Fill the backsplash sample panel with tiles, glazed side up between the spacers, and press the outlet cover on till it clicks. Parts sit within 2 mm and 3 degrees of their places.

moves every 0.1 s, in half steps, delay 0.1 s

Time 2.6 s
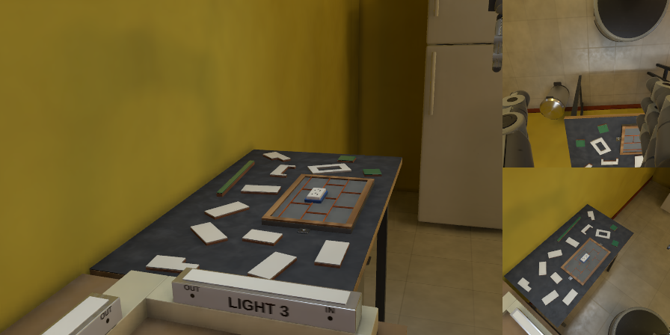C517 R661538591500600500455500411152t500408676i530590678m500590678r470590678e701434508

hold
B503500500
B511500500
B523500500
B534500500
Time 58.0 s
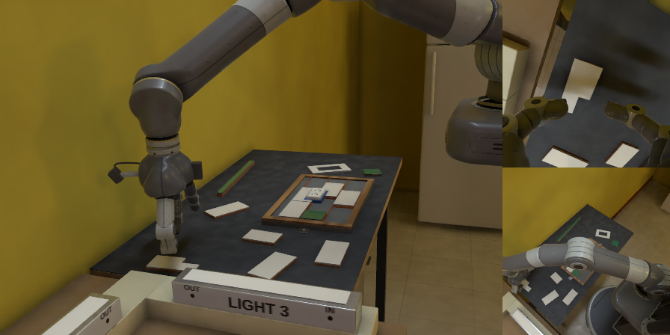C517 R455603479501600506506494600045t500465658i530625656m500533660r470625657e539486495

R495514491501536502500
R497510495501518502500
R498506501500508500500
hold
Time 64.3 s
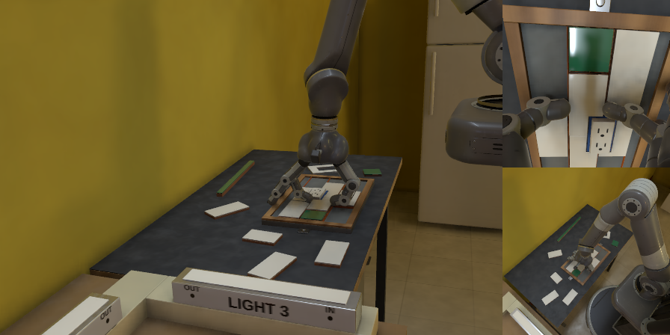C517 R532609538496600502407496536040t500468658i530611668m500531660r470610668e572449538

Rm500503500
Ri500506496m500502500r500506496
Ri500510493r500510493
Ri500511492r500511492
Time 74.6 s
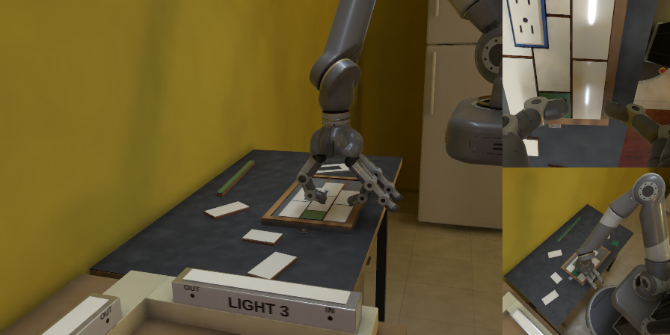C517 R539603522501600499593498464045t500465658i530624657m500533660r470623659e580453560

R439492417499510498500
R427498403500512500500
R424500395500512500500
R424502395500512500500e426540449
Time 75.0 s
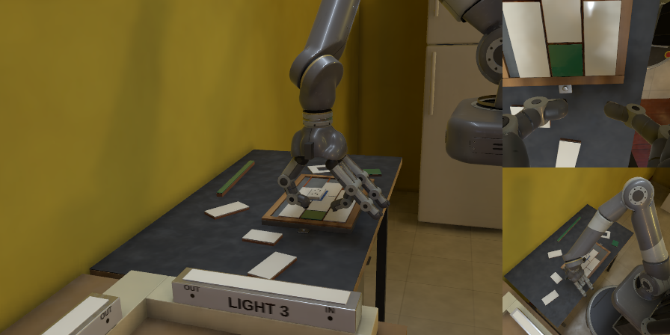C517 R526600505502600499590498456045t500465658i530624657m500533660r470623659e569457552

R424506398501512502500e429544445
R425510400501512502500e433546441
R438516411501510502500
R452518433499508503500
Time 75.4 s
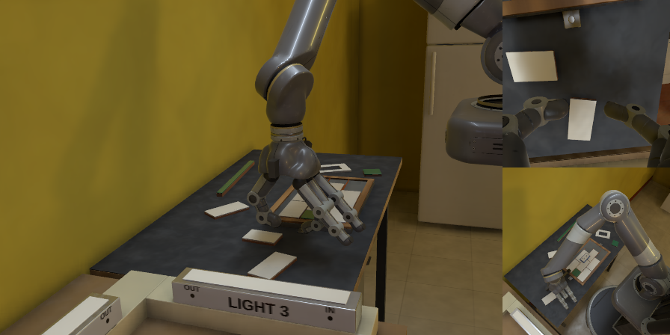C517 R509602482502600500585498448045t500465658i530624657m500533660r470623659e553467540

R469516460499506503500
R482512480
R492506490
hold
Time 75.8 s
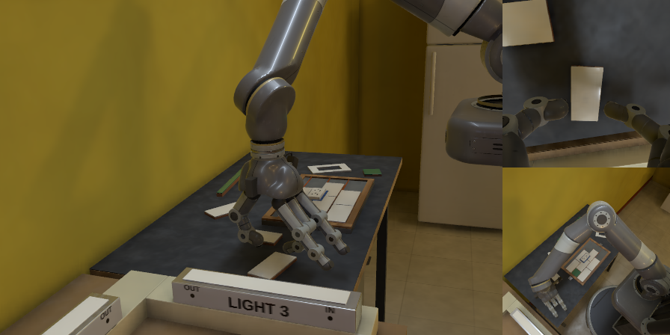C517 R501605471502600500583499444045t500465658i530624657m500533660r470623659e546473532

hold
hold
R501518502
R501534502
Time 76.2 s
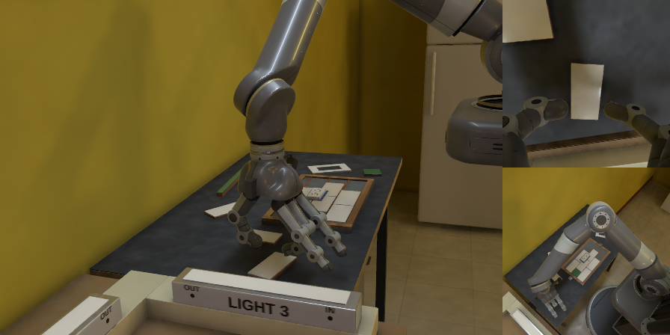C517 R501606471501600500583499444045t500465658i530624657m500533660r470623659e546473532

R501532502
R500520500
R502512499
R500508500
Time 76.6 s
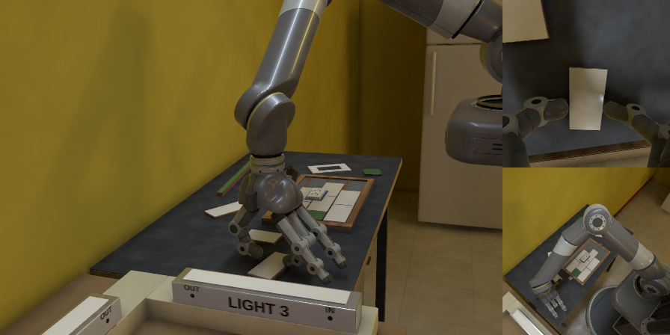C517 R501612471501600500583499444045t500465658i530624657m500533660r470623659e544476531

hold
hold
Rt500506500m500496500r500502498
Rt500507500m500495500
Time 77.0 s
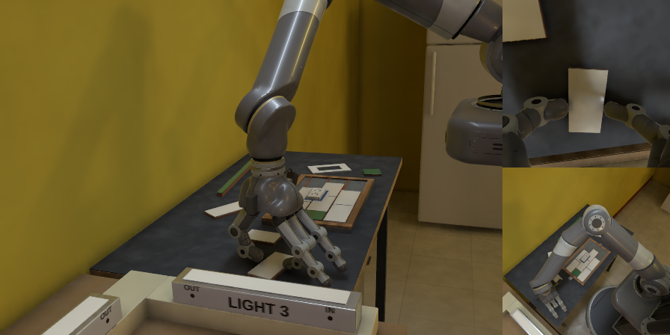C517 R501613471501600500583499444045t500465658i530624657m500533660r470623659e543477530

Rm500495500
Rt500500499m500499500
Rt500501499i500497503m500496498r500501499
Ri500493506r500498501
Rm500496498r500497503
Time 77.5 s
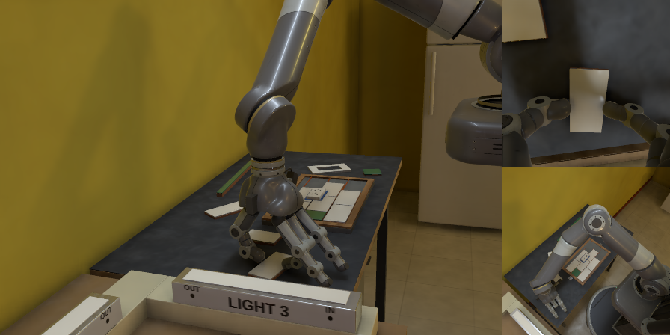C517 R501613471501600500583499444039t500468658i530624657m500531661r470622660e543477530

R500492500r500497502
R500484500i500495504
Ri500495504r500499500
R503496501499500498500r500495503
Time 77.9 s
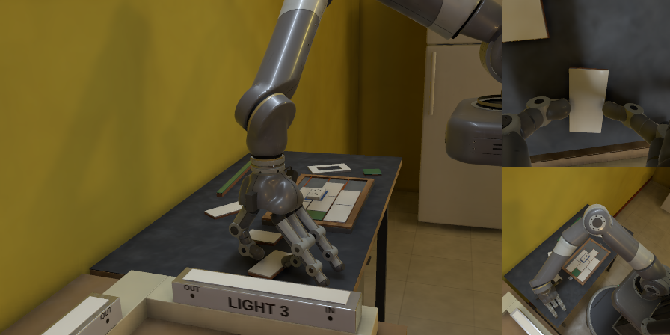C517 R501611471501600500583499444039t500468658i530617663m500531660r470617664e544476531

Ri500498501r500494504
hold
R500496500500502500500
R502480508500508500500i500498501
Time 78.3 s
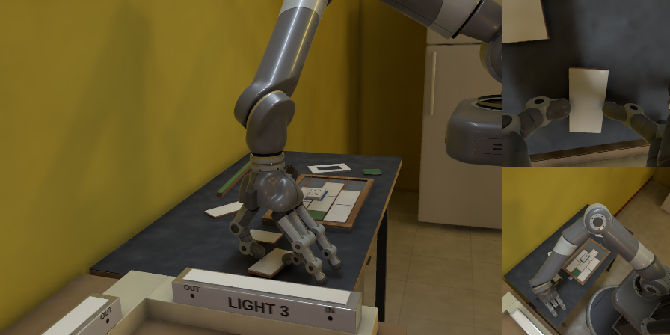C517 R501611471502600499583498444039t500468658i530613666m500531660r470612667e544476531

R504462520498514501500
R511456542498530501500
R520460562500546500500
R526476581502562499500e547456540
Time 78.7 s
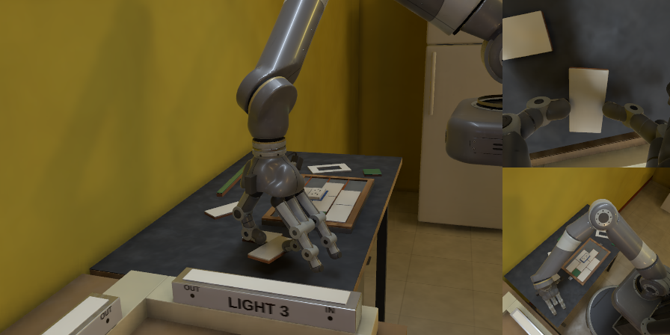C517 R502604476501600498575498434039t500468658i530611667m500531660r470611667e549470535

R531492597502574499500
R532500604500578500500
R532500604500578500500
R533500603502578499500
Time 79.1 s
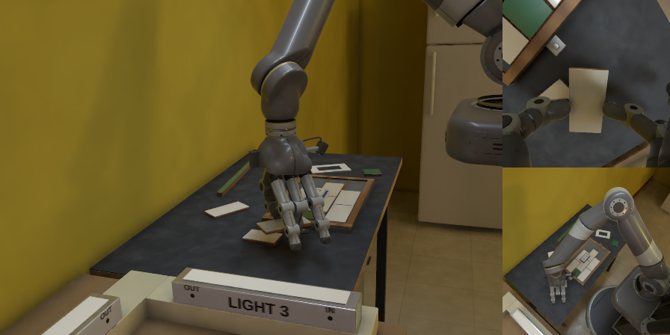C517 R509601496500600499531499405039t500468658i530611667m500531660r470611667e559461543

R533500603502578499500
R531500602500578500500
R531498602500578500500
R532498604502576499500
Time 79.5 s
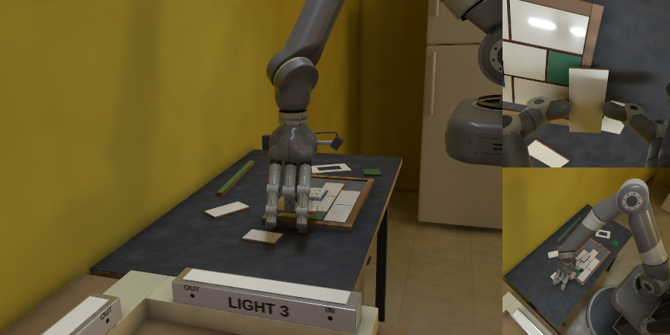C517 R516601518499600499471499404039t500468658i530611667m500531660r470611667e570454547

R533500603502576499500
R531500602502578499500
R532500604502578499500
R532500601502578499500
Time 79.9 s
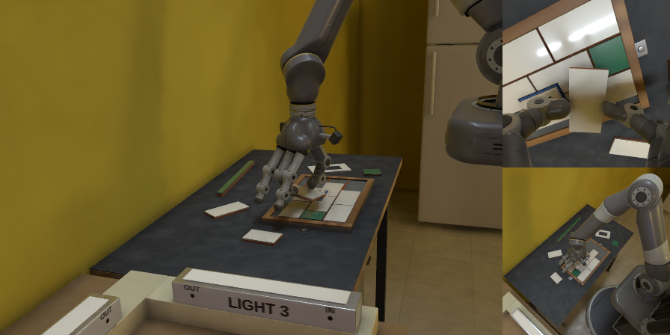C517 R523601541499600500422499438039t500468658i530611667m500531660r470611667e578450551

R532500601500578500500e529498528
R531504602500576500500
R531510602502574499500
R526514584502564499500
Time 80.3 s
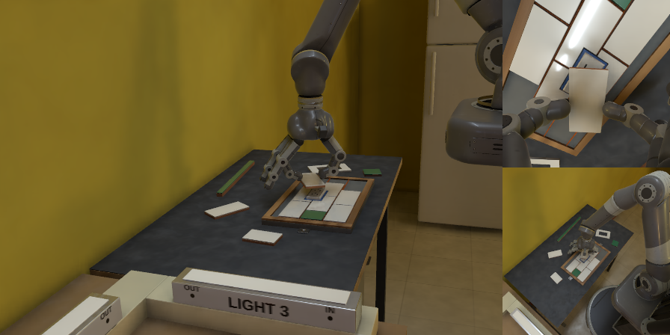C517 R530602563500600500400500493039t500468658i530611667m500531660r470611667e583450557

R521514564502550499500
R512512543502532499500
R506508524500518500500
R503504510
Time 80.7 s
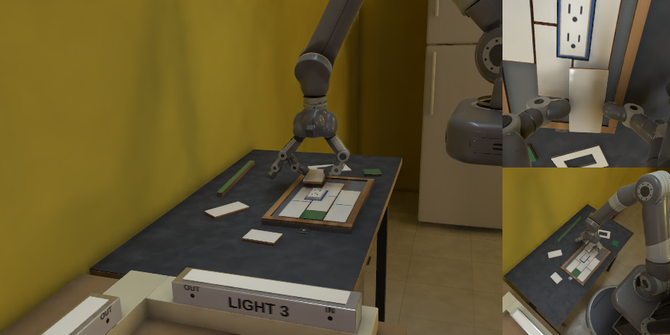C517 R534605578501600501405500532039t500468658i530611667m500531660r470611667e584452561

R501500502501502502500
R500500500
hold
hold
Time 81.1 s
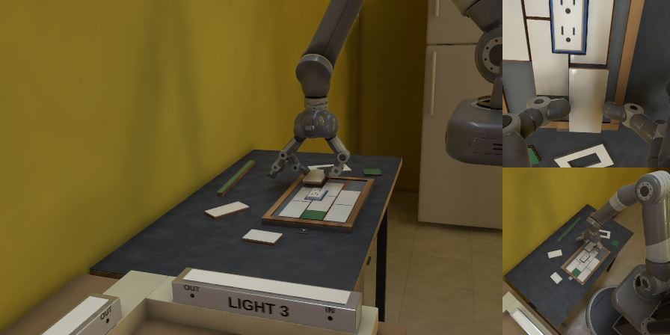C517 R535605580500600501407500536039t500468658i530611667m500531660r470611667e584452561

R500506500
R499514498499500498500
R499516498
R500514500
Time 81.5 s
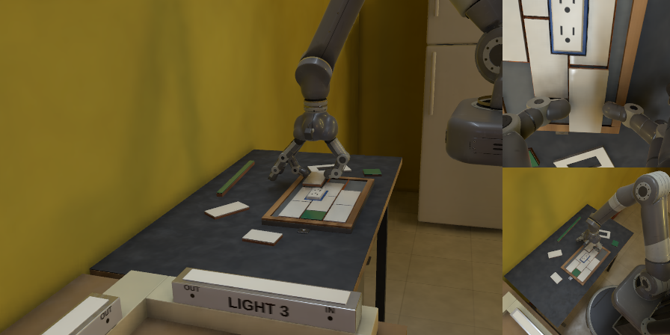C517 R535608579501600500407500536039t500468658i530611667m500531660r470611667e583453562

R502508499
R499506498m500497499
Rt500501500m500499500
Rt500499500m500501500
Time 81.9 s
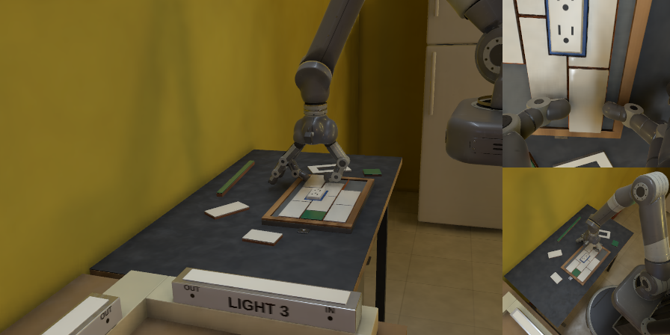C517 R535609579501600500407500536039t500468658i530611667m500531660r470611667e581455563

Rt500497500m500502500
Rm500503500
Rt500497500i500506496m500502500r500506496
Ri500510493r500510493
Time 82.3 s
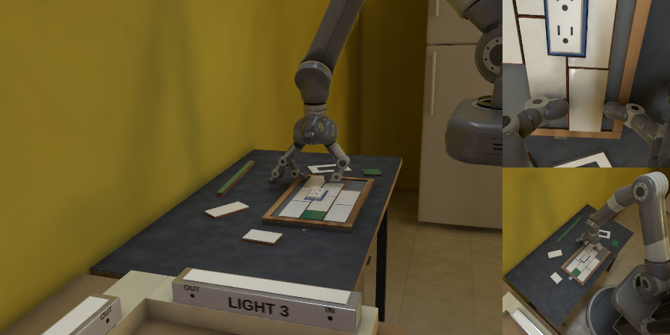C517 R534609579501600501407500536044t500466658i530611667m500533660r470611667e581455563

Ri500511492r500511492
Ri500508494r500508494
Ri500504496r500504496
Rr500502498
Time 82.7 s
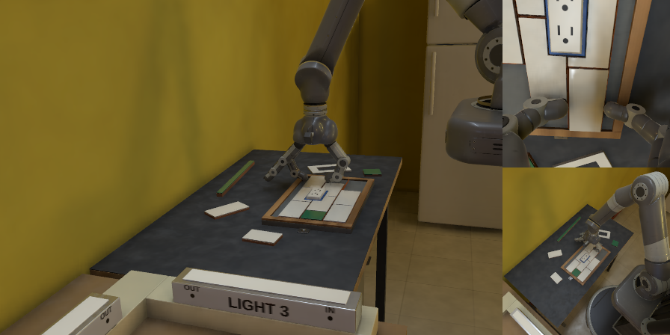C517 R534609579501600501407500536045t500465658i530623658m500533660r470623658e581455563

Ri500503497r500502498
Rr500505496
Ri500505496
R500492500i500505496r500503497
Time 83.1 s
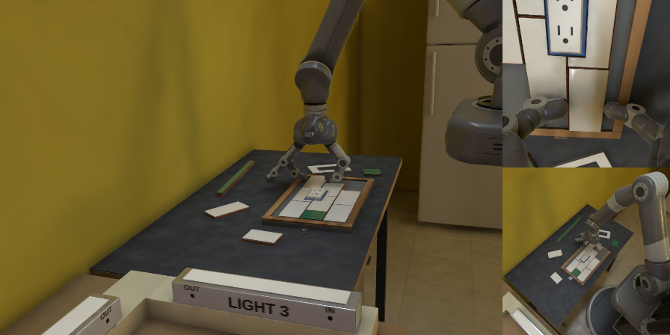C517 R534609579501600501407500536045t500465658i530622660m500533660r470623658e581455563

R499482503i500503497
R490468508499500498500i500501499
R476458518497498495500t500502500m500495500
R453454535495496487500t500510500m500488500
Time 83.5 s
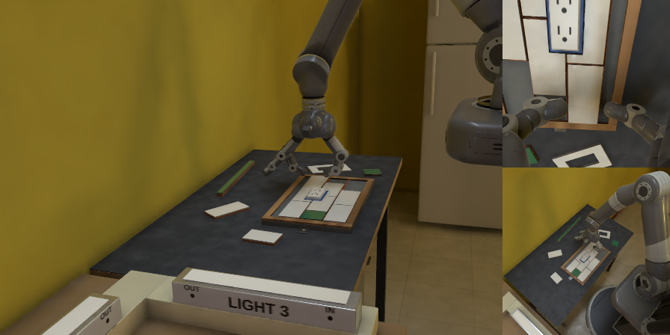C517 R533604581502600500406501535045t500465658i530623659m500533660r470625656e583453562

R435460547493496483500t500511500m500488500
R422478554492496481500t500506500m500496500
R422496557493494479500t500502499i500499500m500498498r500496504
R426506552494494481500t500501500i500502498m500496500r500499501
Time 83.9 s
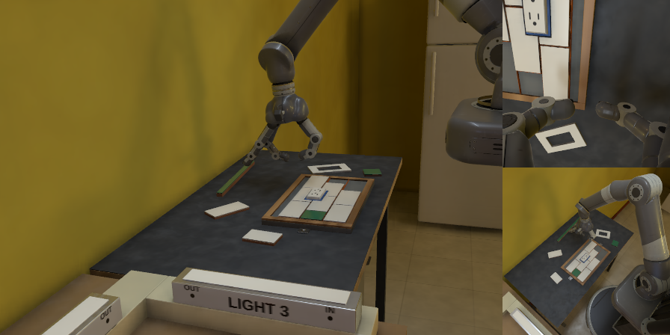C517 R519597591514599495406515532026t500474658i530623659m500523661r470625656e578459566

R434510545496496484500t500502500i500502498
R453508535498498488500t500504500r500501499
R473506522498498492500t500505500
R487504509t500501499m500498499r500502498
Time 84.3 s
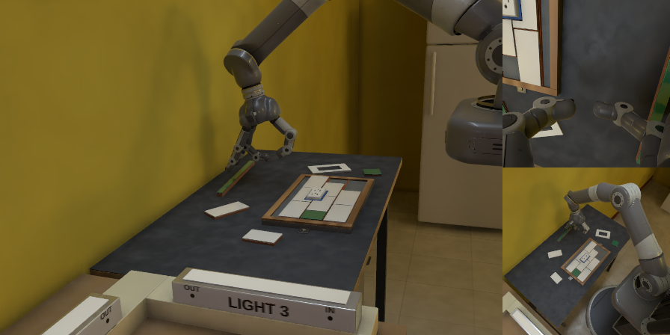C517 R507599600526596492408527528020t500476658i530621660m500519660r470622659e564476570

Rm500500499r500502498
R500500500t500500499m500498499
Rt500502499i500500499m500497499r500499500
Ri500498501r500498502
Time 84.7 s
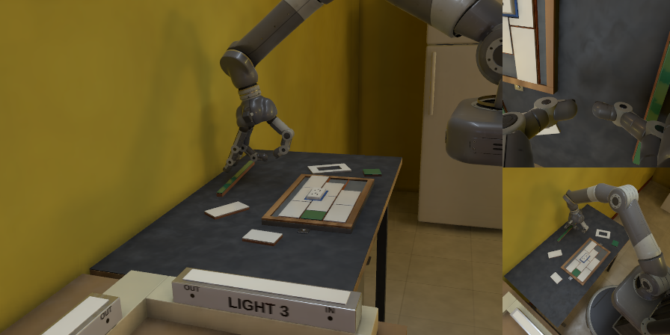C517 R506599600526596492408528528018t500477658i530621660m500518660r470622660e562479570

R500512500t500502501i500505496m500501501r500505496
R500526500i500507494r500505496
R500530500t500501501r500505496
R500522500r500503497
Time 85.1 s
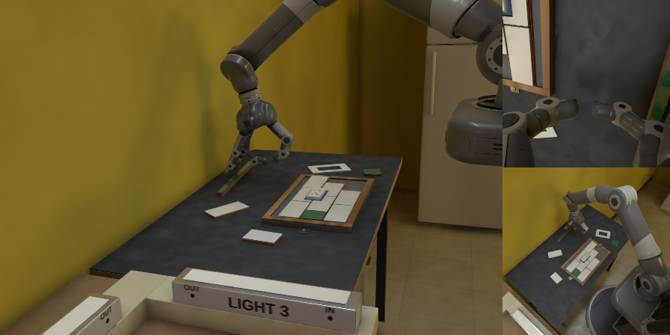C517 R506603600526596492408528528016t500479658i530621660m500517660r470622659e561480571

R510512497m500501500
R521504493e515486506
R539500488e523472505
R556500485r500503497e530462502
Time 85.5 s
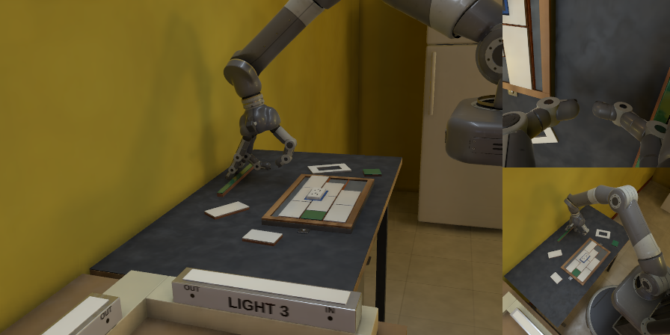C517 R509605599526596492408527528016t500479658i530624658m500518660r470622659e562480572

R563500482i500498501e533460498
R565498481i500501499r500504496e532462496
R554498482e528468496
R542500486i500503497r500505495e520478498
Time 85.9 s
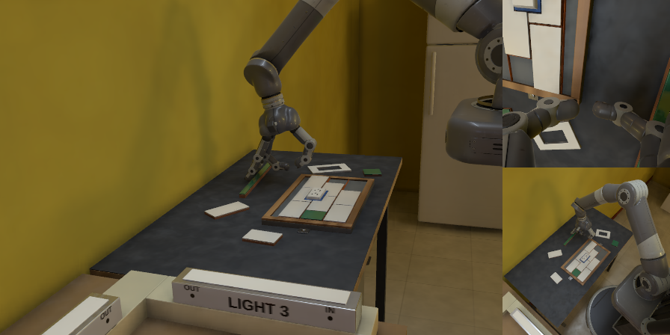C517 R522605596526596492408527528016t500479658i530621660m500518660r470622660e569472572

R526500493i500504496r500506495e511488499
Ri500502498e502496499
Ri500505496r500502498
R500502500i500503498
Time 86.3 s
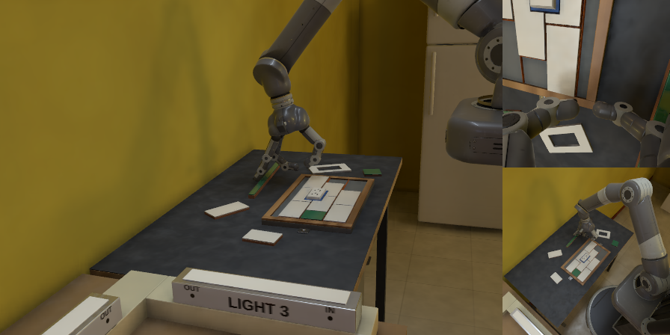C517 R527605594526596492408527528016t500479658i530622660m500518660r470626655e572468571

Ri500503497
R500488500r500499501
R500474500
R488474502502500504500
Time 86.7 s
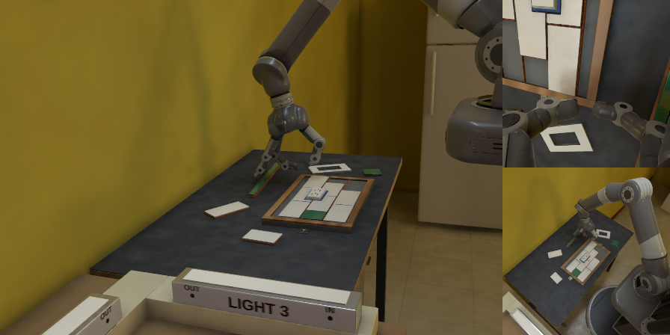C517 R527603594526596492408527528016t500479658i530623659m500518660r470625656e572468571

R473484508505500509500i500503497
R448496517504500516500
R426506522506500524500
R418512525508500527500
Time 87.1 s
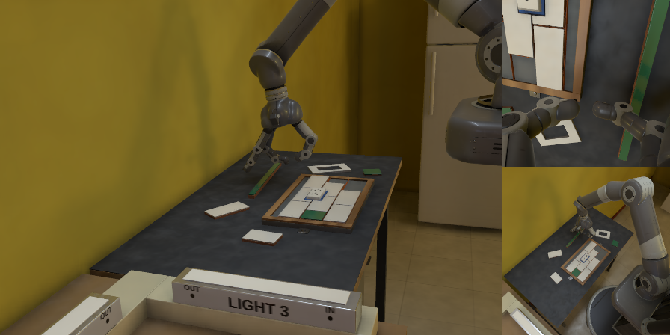C517 R518601597517598495406518529016t500479658i530622659m500518660r470625657e573466570

R421514523508500527500i500504496
R439514518507500521500
R463512511505500513500
R481506506503500510500
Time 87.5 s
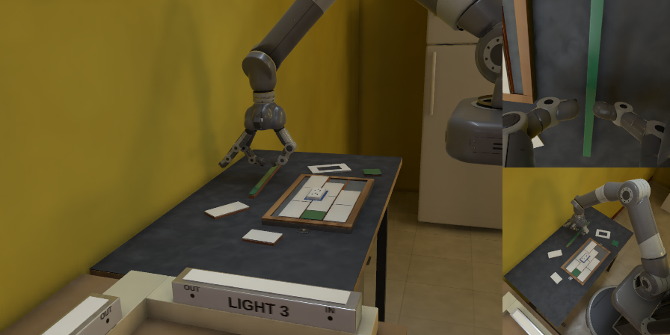C517 R503604601501600500404501529016t500479658i530622659m500518660r470625657e571470572

hold
R501500502
hold
R500502500
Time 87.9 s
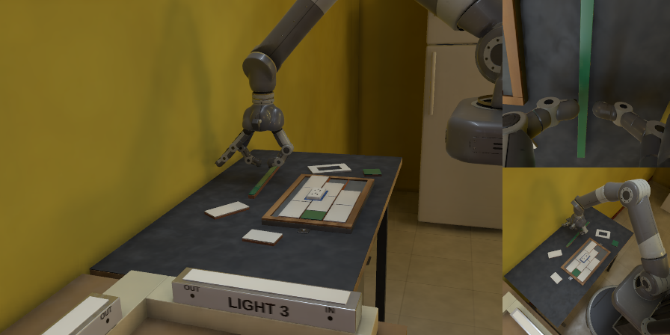C517 R501604602498600501404498529016t500479658i530622659m500518660r470625657e571470572

R502514499e500510509
R505530497500498500500
R504534500
R502524499
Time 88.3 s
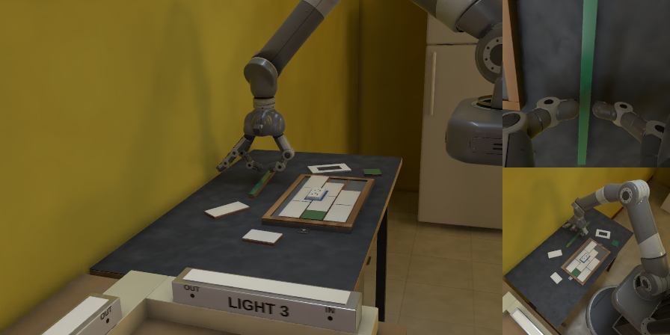C517 R502609602498600501404498528016t500479658i530622659m500518660r470625657e571472574

R500516500
R500510500
hold
hold
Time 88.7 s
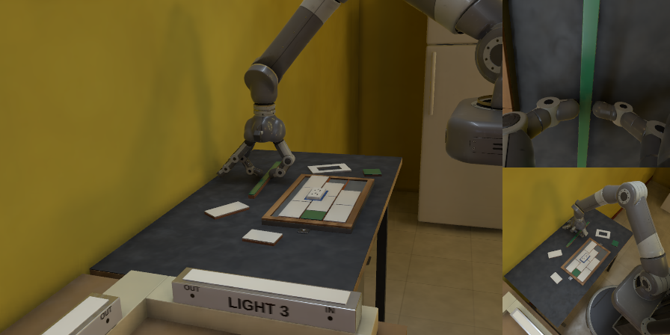C517 R502612602498600501404498528016t500479658i530622659m500518660r470625657e569475575

Rt500505500i500503498m500495500
R500500500
Rt500505500m500495500
Rt500504500m500495500
Rt500500499m500498499
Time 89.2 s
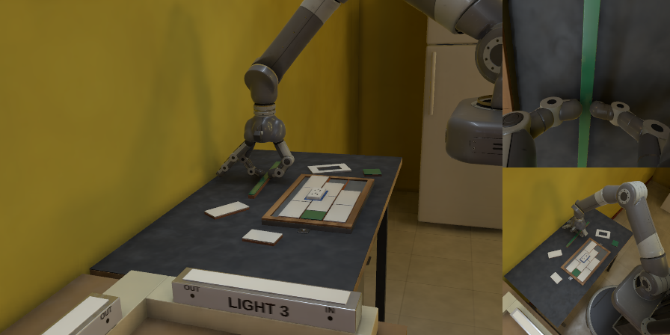C517 R502612602498600501404498528009t500483658i530624657m500515661r470625657e569475575

Rt500501498i500495504m500495497r500495504
R500498500i500493506r500493506
R500490500t500503498i500492506m500495497r500493506
R500484500i500492506r500492506
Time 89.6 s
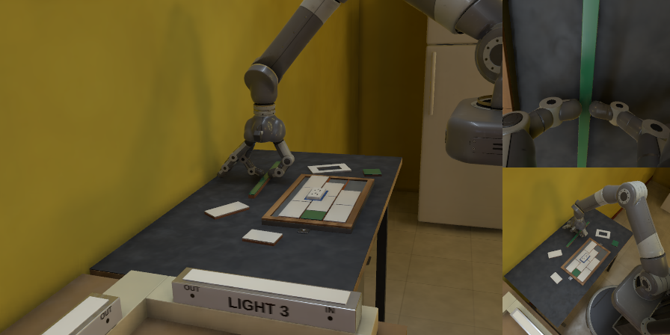C517 R502612602498600501404498528009t500482658i530620661m500514660r470620661e569474574

R500488500i500492506r500492506
Ri500493505r500492505
Ri500493505r500493505
Ri500494504r500494504
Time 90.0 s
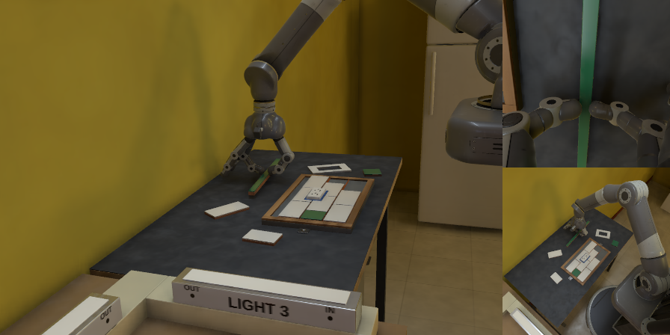C517 R502610602498600501404498528009t500482658i530611668m500514660r470611668e570473574

R500494500
R500484500
R503472496
R505462488
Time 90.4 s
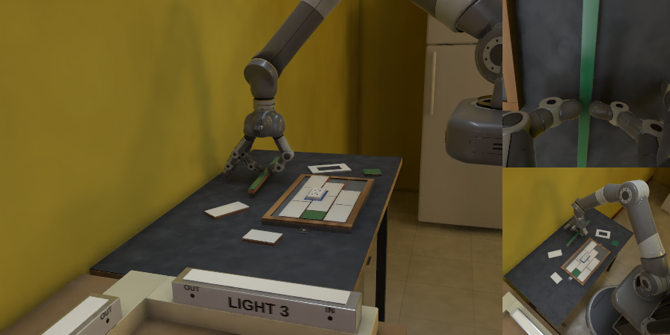C517 R502608602498600501404498528009t500482658i530606671m500514660r470607670e570472574

R510458476499502498500
R516464455
R523474433500504500500
R532486412500504500500
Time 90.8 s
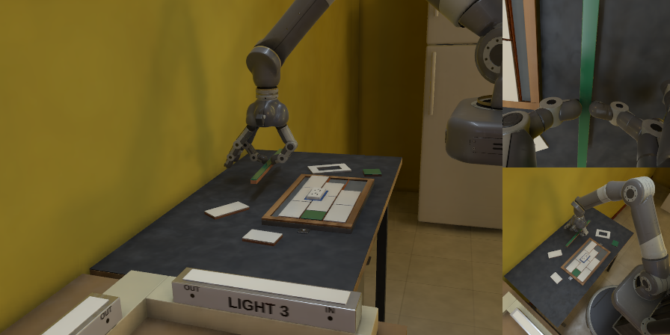C517 R505600594498600501404498530009t500482658i530606671m500514660r470607671e574465569

R536496398499504498500
R537506393499506498500
R536512398500506500500
R531514415498504501500
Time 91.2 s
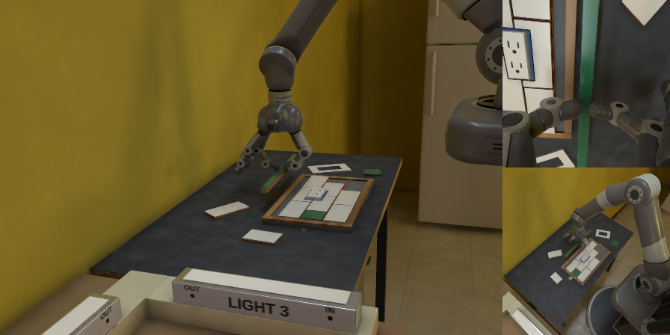C517 R512600572499600501406498534009t500482658i530606671m500514660r470607671e575456559

R523514437497502499500
R516514462499502498500
R507510480
R504504491
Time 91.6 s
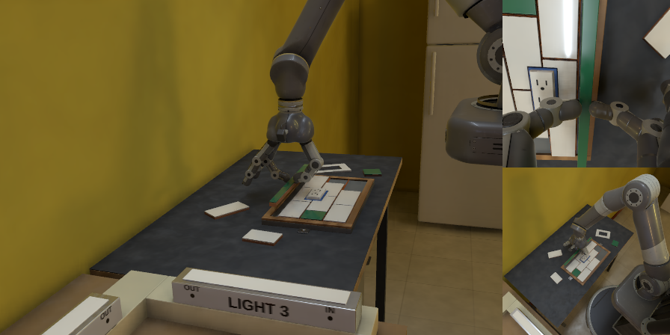C517 R517603560499600501407498536009t500482658i530606671m500514660r470606671e574453552

hold
hold
hold
R498508496498500501500
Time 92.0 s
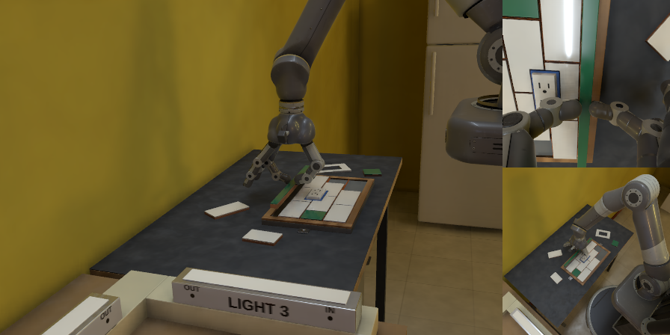C517 R517603559499600500407499536009t500482658i530606671m500514660r470606671e574453552

R497518495496500502500
R498518496
R500514500498500501500
R500510500
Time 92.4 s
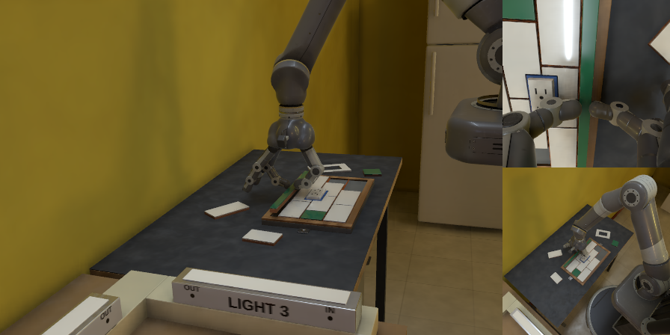C517 R517607559498600499407499536009t500482658i530606671m500514660r470606671e572455553

R501504502
R502500504
R504500507
R503502505502500499500
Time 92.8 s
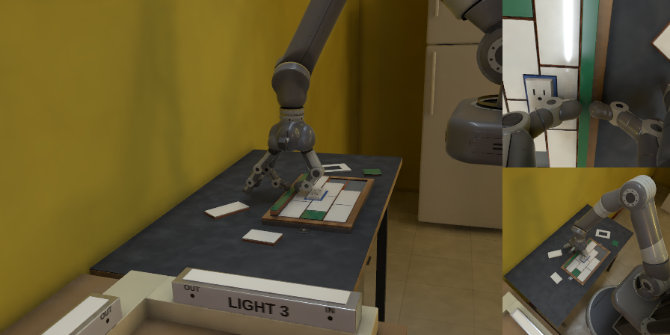C517 R517608559498600498407498536009t500482658i530606671m500514660r470606671e572456554

R501504502
R500504500502500499500
R500502500504500498500
R499502498
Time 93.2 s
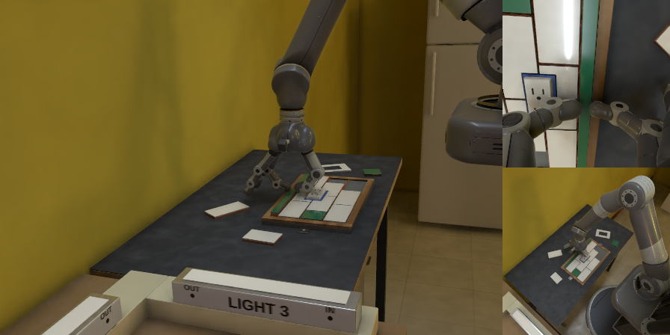C517 R517609560498600500407499535009t500482658i530606671m500514660r470606671e571456554

R499502498t500503499m500497499r500499500
Rt500501500m500499500
Rt500499500m500501500r500501500
Rt500497500m500502500r500501500
Rm500503500
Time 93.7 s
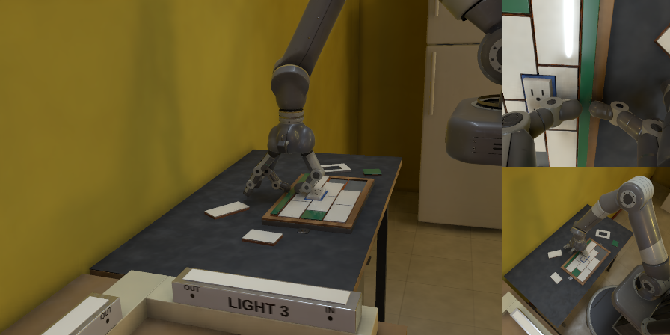C517 R517609559499600501407499535009t500482658i530606671m500514661r470606671e570456552

Rt500498500i500508495m500503500r500507495
Ri500513491r500512491
Ri500514490r500513490
hold
